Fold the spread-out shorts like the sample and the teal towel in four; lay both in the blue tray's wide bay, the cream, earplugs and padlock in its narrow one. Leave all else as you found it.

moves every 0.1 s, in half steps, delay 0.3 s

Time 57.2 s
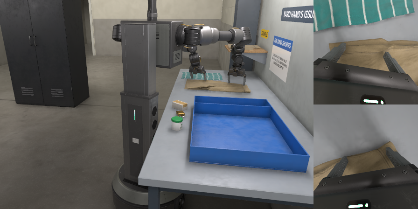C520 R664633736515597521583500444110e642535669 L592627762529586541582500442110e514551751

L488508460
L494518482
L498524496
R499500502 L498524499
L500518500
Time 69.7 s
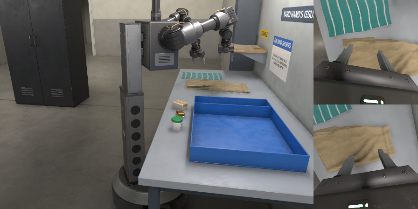C520 R633583715520593531594490468070e604506635 L591596759530587540581500441070e553505778

R453580488490496510500 L559552493480478509500e521540493
R456578488490496510500 L560554492480478509500
R453578488488496508500 L560554492480478509500
R453576486488496508500 L557552492480478509500
R450576486490496510500 L557550489479478507500
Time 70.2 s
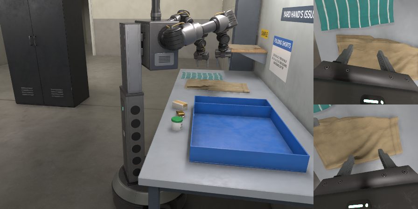C520 R625597713514596525596494471070e605513637 L601605757519592533588499453070e557511776

R450578486490496510500 L559550490479478507500
R454578487490496510500 L559552490481478508500
R457574486491496508500 L557552492481480508500
R471564492493498505500 L538548494488488506500
R488552496 L514544498
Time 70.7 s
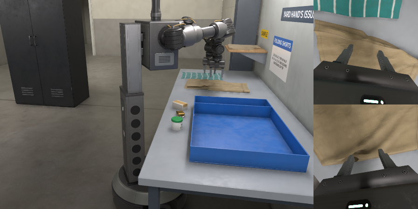C520 R613616709506599516597498475070e604524641 L616618755506598519596499471070e564523770

R498544499 L500544500
R500542500 L497544500
R498534499 L500532500
R500520500 L500520500
R500512500 L500512500
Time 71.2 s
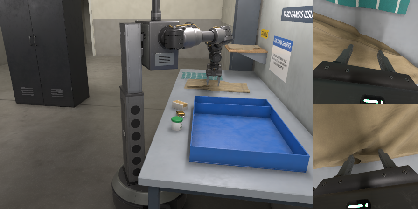C520 R609630708503599513597500476070e603534644 L620630755503599513597500476070e568533765

R500510500 L498512499
R500512500 L498512499
R500512500 L500512500
hold
hold
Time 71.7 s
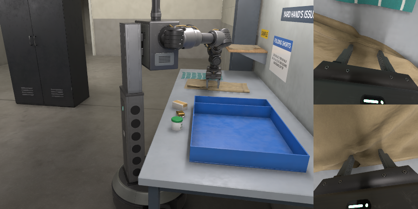C520 R609634708503599513597500476070e602537645 L620634754503599514597500476070e568536764

hold
R500504500 L500504500
R500506500500500500493 L500506500500498500493
hold
hold
hold
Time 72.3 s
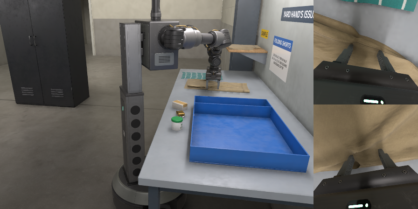C520 R609635708504599513597500476070e602537645 L620635754503599514597500476070e568536764

R501504498499500502494 L500506500500500500494
hold
hold
hold
R500504500500500500494 L500506503500500500494
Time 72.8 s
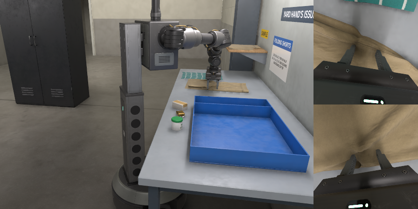C520 R609635708504599513597500476057e602537645 L620635754504599514597500477057e568536764

hold
hold
hold
R501506498500500500494 L499506502500500500494
hold
L502506501
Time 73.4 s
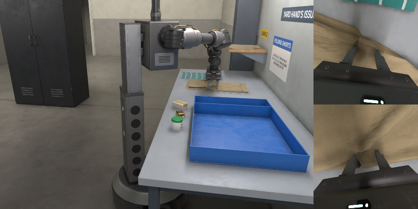C520 R609635708504599513597500476051e602537645 L620635754504599514597500476052e568536764

R500504500499500502500
R500504500499500502494 L502506501500500503494
hold
L499506502500500500500
hold
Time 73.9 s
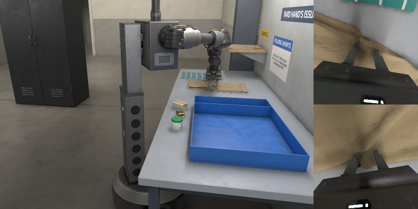C520 R609635708504599513597500476040e602537645 L620635754503599513597500476040e568536764

R503506500500500500494 L499506502500500500493
hold
hold
hold
R501504498499500502493 L502506501500500500494
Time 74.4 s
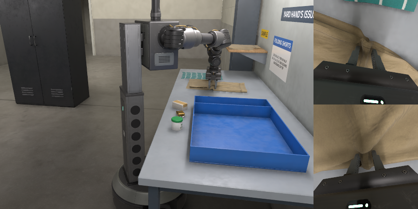C520 R609635708504599514597500476034e602537645 L620635754503599513597500476034e568536764

hold
R500506500
hold
R500506500500500500494 L499506502500500500494
hold
hold
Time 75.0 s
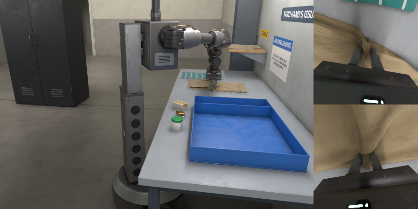C520 R609635708503599513597500477028e602537645 L620635754504599513597500476028e568536764

hold
R501506498499502502494 L502506501502500501494
hold
R500506500500500500500
hold
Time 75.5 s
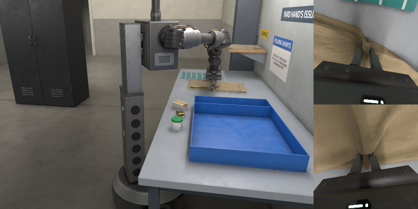C520 R609635708504599514597500476017e602537645 L620635754504599514597500476018e568536764

R501506498500500500493 L499506502500500500493
hold
hold
R500506500499500502500
R500506500499500502493 L500506503499500502493
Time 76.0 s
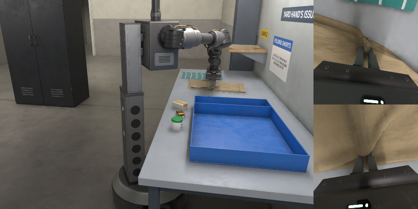C520 R609635708504599514597499476013e602537644 L620635754504599514597500476013e568536764

R500506500499500502493 L500506503499500502493
R501506498499500502496
hold
R500506500500500500496
hold
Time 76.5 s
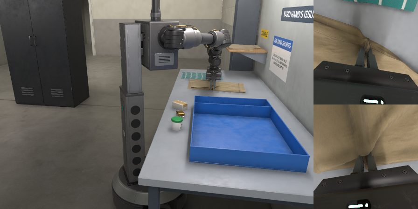C520 R609635708503599514597500476012e602537645 L620635754503599513597500476008e568536764

hold
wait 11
R501496498 L499496502
R501484498 L499486502
R500474500 L500474503e498474503
R500466500498500499500 L500466500501500498500
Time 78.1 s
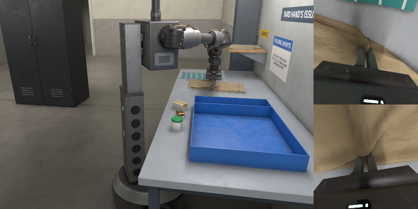C520 R609634708504599514597500477012e602537644 L620634754503599513597500476008e568536764

R498462499 L500462497
R498462499 L498462499500500497500
R500464500500502497500 L500464500
R500468500 L500466500
R499478502 L500478500
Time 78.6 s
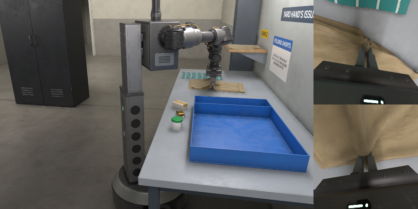C520 R609626708504599513597499476012e603531644 L620626754505599513597499476008e567530766

hold
hold
hold
hold
hold
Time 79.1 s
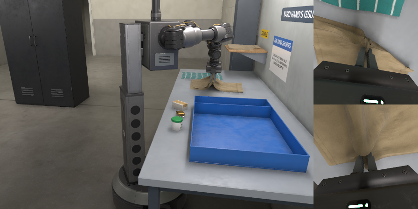C520 R609622708505599513597498476012e603528643 L620622755505599513597499476008e567527767

R500500497
hold
hold
R501500498
hold
hold
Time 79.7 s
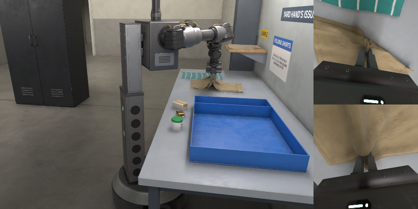C520 R609622708505599513597498476012e603528643 L620622755505599513597499476008e567527767

hold
R500484500 L500484500
R500468500 L500468500500500497500
R501454498500500497500 L501454498
R500452497 L500452497500500497500
R501448498498500496500 L502448497500500497500
R504446495498500496500 L502446497498500496500
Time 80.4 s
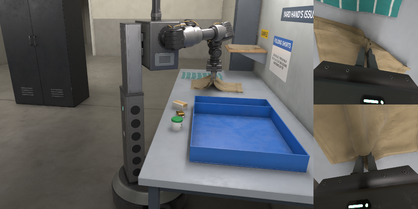C520 R609617708506599513597498476012e604525642 L621617755506599513597498476008e566524768

R505442497498500496500 L505442497498500496500
R505440494498500496500 L507438495498502496500e491450498
R507436495499500494500 L508436493499502494500e491440493
R508434493498502493500 L508434493499500494500e488446496
R509434492498502493500 L509436492499500494500e484456500
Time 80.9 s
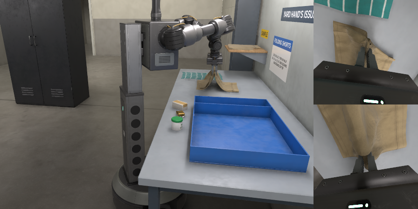C520 R610604707509599512597494476012e603515641 L622604754509599512597494476008e563515769

R510432490498502493500 L512432492498500493500
R516430487498500493500 L516428487496502492500
R521424481496500492500 L519424479496500492500
R527420473495500491500e478432485 L524422473496500489500
R532424466493500489500e472424483 L529424467494500488500e493452479
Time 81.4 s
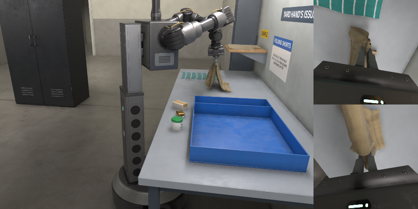C520 R613587705515598510596488475012e601503639 L624587752515598510596488475008e560503768

R535432462494500488500e475432480 L533430465494500488500e494450472
R537444460494500488500 L533442462493500489500e501462470
R538462456493500489500 L535462456495500491500
R540474453495500491500 L538476451495500491500
R541486445493500492500 L541486445495500491500
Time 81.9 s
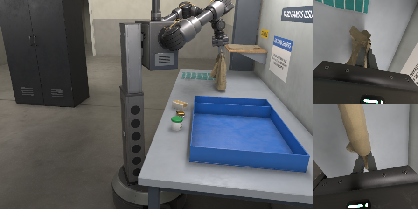C520 R621569697524597506594478476012e596487634 L632569744524597506595478476008e559492763

R542488437493500492500 L541488438495500491500
R543490429495500491500 L542490431496500492500
R546490426496500492500 L541490428496500492500
R546490426495500493500 L544492428496500492500
R547492428495500493500 L546494429496498492500
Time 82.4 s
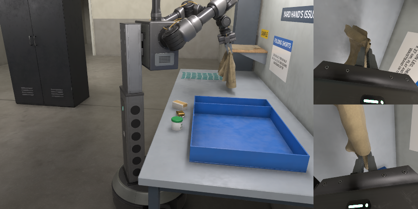C520 R632565683531595501593470477012e598483624 L642565730531595501593470477007e564492754

R546494432495500493500 L546496432493498492500
R546496435495500493500 L545496436493500492500
R546498439495500493500 L546496439496500492500
R546500445495498493500 L545500444496500492500
R545504449495498493500 L545502449495500493500
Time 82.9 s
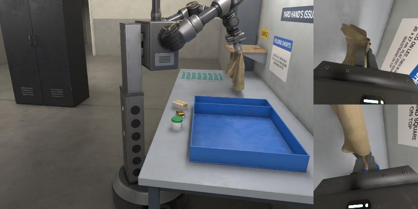C520 R644564665536593498591464479012e602482611 L653564712536593497591464479007e571496739

R547504450495500493500 L544506454495498493500
R545506456495500493500 L545506456497498495500
R543506458495500493500 L543510458497498495500
R541508461497500495500 L541508461497500495500
R540510463497500495500 L539510464497500495500e508542422
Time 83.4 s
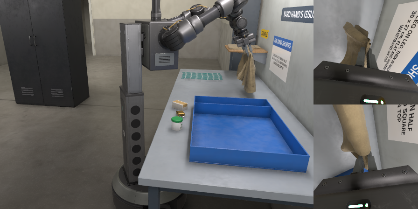C520 R656565652541591494589459481012e604483603 L665565699541591495589459481007e576502722

R539510467497498495500 L539508467498498493500e503542426
R536510470 L536508470498498493500e504548437
R532508472498500496500 L534506473497500495500e502542458
R529506477498500496500 L529506477497500495500e502524484
R516504487 L516504487e501506498
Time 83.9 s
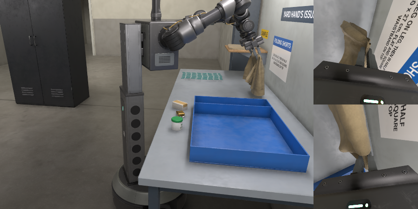C520 R666568643545589492588455483012e607486599 L675568690545589493588455483007e578513702

R505500497 Le500498503
hold
hold
hold
hold
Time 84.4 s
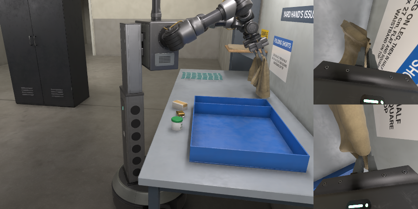C520 R670569640546588491587453483012e607488597 L678569687546588491587453484007e579516700

hold
R497496500
hold
hold
hold
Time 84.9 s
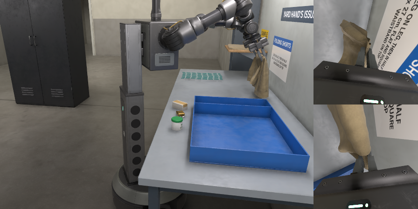C520 R670569640546588491587453483012e607488597 L678569687546588491587453484007e579516700

hold
hold
hold
hold
hold
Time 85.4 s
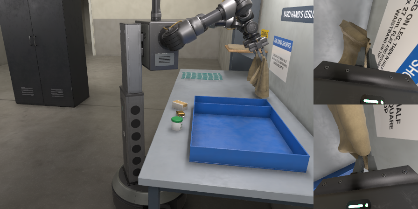C520 R670568640546588491587453483012e607488597 L678569687547588491587453484007e579516700

hold
hold
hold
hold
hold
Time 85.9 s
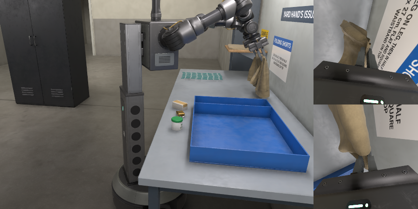C520 R670568640546588491587453483012e607488597 L678569687547588491587453484007e579516700

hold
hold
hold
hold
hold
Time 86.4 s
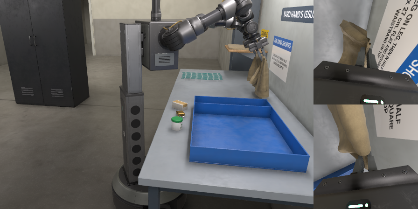C520 R670568640546588491587453483012e607488597 L678569687547588491587453484007e579516700

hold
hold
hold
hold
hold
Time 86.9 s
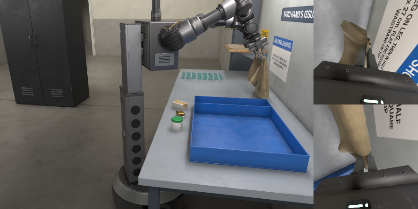C520 R670568640546588491587453483012e607488597 L678569687547588491587453484007e579516700

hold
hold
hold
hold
R498508499 L498508499
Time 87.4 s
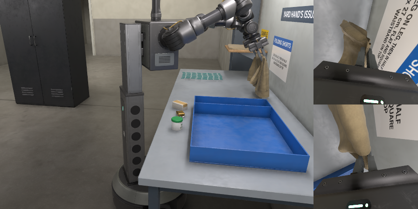C520 R670568640546588491587453483012e607488597 L678569687547588491587453484007e579516700

R496520499 L498520499
R492528497 L496528499502500501500
R491528498501500498500 L493530499
R488530499 L488530499
R486530499 L486530499501500498500
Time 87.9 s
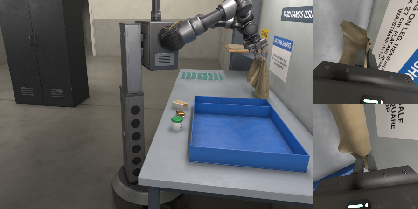C520 R669572640546588491587453483012e608489597 L678572687546588492587453483007e579517701

R484532500502500501500 L484530500
R483532499503500500500 L483534499
R480536499 L480536499
R477536497 L476538499503500500500
R470538499 L472536500e503504541
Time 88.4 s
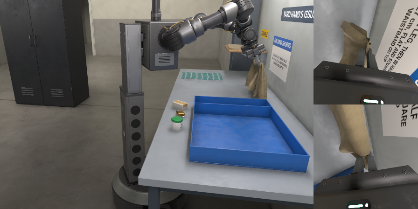C520 R666580640546588493587453483012e610493595 L675580687547588493586453483007e579515707

R466534501503500500500 L468532502503500500500
R463526504 L463526504
R462520506 L461520505503500500500
R457514506501500498500 L455514508
R453510508503500500500 L453510508
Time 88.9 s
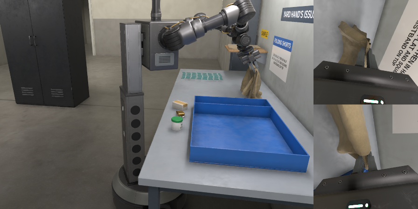C520 R659589640547588494586453482012e612497594 L668589687547588494586453482007e580514717

R449506510503500500500 L449506510501500498500
R446506511 L444506509
R443508511501500498500 L443506511501500498500
R443508511501500498500 L443508511501500498500
R446510511502500497500 L446512511504500498500
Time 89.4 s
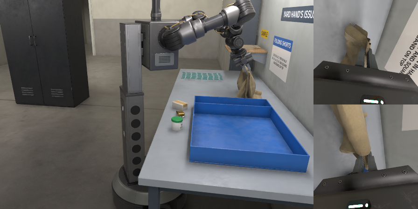C520 R647592642547588496586453481012e612497595 L656592689548588496586452481007e578510729

R447514509 L449516510e490486525
R451520507502500497500 L451520510502500497500e492494527
R454524510501500496500 L454524510501500496500e496504525
R454530510502500494500 L455530508502500494500e497510523
R457534509501502493500 L457534509502502494500
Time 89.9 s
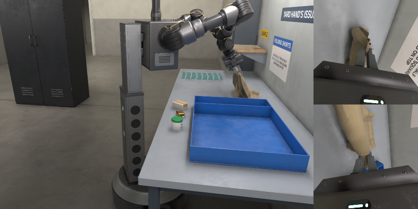C520 R633595644549587498585451480012e612497601 L642595692550587498585451480007e576507738

R458536508501502493500e494520562 L457536509502502494500
R458536508501500493500e486514576 L458536508501500493500
R459536506501500493500e480508581 L461536507501500493500
R462534506499500494500e479516578 L461536507499500494500
R464534507498502496500 L464536507
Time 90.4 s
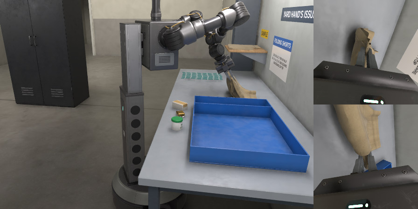C520 R622605647555584498582446479012e611502615 L631605694555583498581446479007e575511743

R467534507498502496500 L467534507501500496500
R468534505 L468534505501500496500
R468534505501500496500 L468534505498502496500
R468532505 L469532506498502496500
R469532506498500496500 L469534506
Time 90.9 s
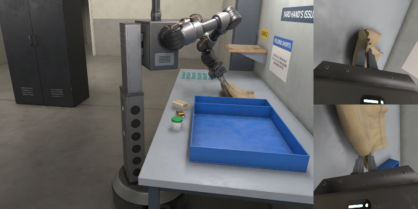C520 R614613648558582497580443479012e606509632 L623613695558582498579443479007e576517746

R472530506498500496500 L472532506500500497500e503522500
R473532505 L473532505500500497500
R478530503500500497500 L476530504500500497500
R478530503500500497500 L478528503500500497500
R479526504 L479526504e496536512
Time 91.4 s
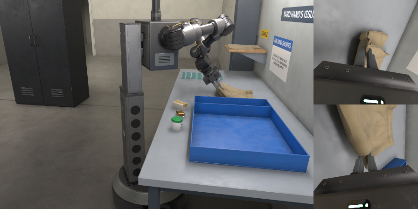C520 R606622650560580497578441479012e601519644 L615622697560580497578441479007e576524748

R481524505500500497500 L482526504500500497500e494548521
R483522505 L483524502e494544518
R485522503 L485522503
hold
R496504499 L497504500
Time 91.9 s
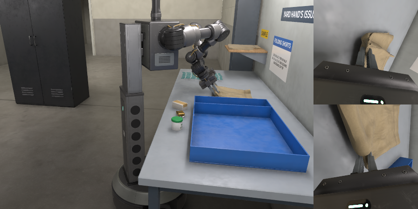C520 R602628651562579497576439479012e597527652 L611628698562579497577439479007e575534751

L498500499
hold
R500500500
hold
hold
R501502498
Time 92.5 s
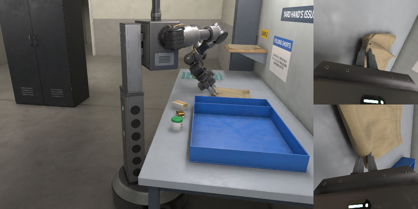C520 R601629651562579497576439479012e596529653 L610630698562579497576439479007e575535751

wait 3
R498498499500500500524 L500498500500500500528
hold
R497498500500500503500 L497496500500500503500
R499498502
hold
R497498500
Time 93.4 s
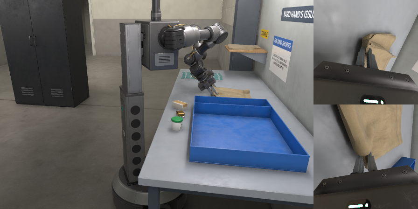C520 R601629651561579497577439479031e596529653 L609629698561579497577440479025e575535751

R490496503502500507500 L492496501501500506500
R482494504503500512500 L482494504503498512500
R478492503503498515500 L476492504503498515500
R475492503503498515500 L475492503505498517500
R476492504502498517500 L476492504504498518500
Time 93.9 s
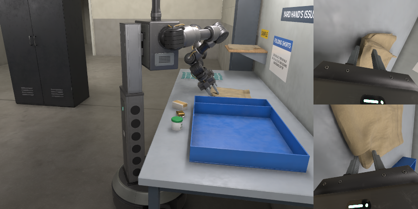C520 R599629651559581497579442479036e598527650 L608629698559581497579442479035e575533751

R475492506502498517500 L476492504502498517500
R476492504503498515500 L476492504503498515500
R479490504505498517500 L478488505505498517500
R489470504507498521500e531458435 L489468504508498519500
R501448506510498523500e540438404 L501448506510496523500
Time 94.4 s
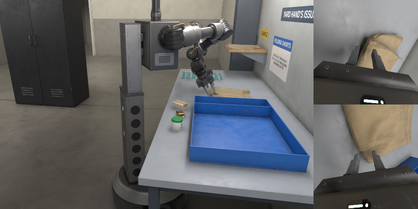C520 R593627652547588500586454479036e603522643 L602627699547588500586454479035e576528749

R508436506511496524500e539432386 L509436505511496524500
R508434506513496526500 L508434506511496524500
R507432508513496526500 L508434506511496524500
R509432507511496524540 L509432507511496524540
R518436506510496516540 L519436515510498516540e491446480
